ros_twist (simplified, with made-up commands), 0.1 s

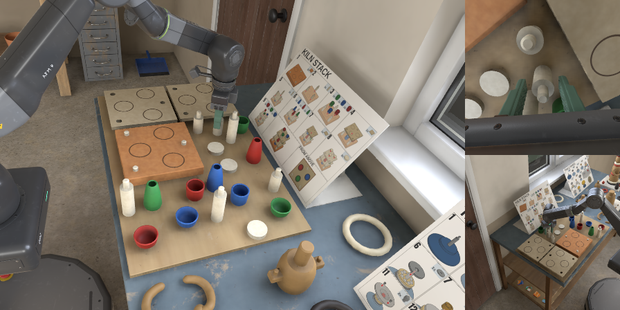R 652 248 65, 0 0 -100, 38 93 0, 45. Base. Camera 386 -615 724, 27 70 -66, 96 -25 13

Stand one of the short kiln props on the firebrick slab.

twist: {linear: {x: -0.009, y: 0.000, z: -0.025}, angular: {x: 0.00, y: 0.00, z: 0.00}}
gripper: {position: 0.045}
cmd_vel: {linear: {x: 0.000, y: 0.000}, angular: {z: 0.00}}
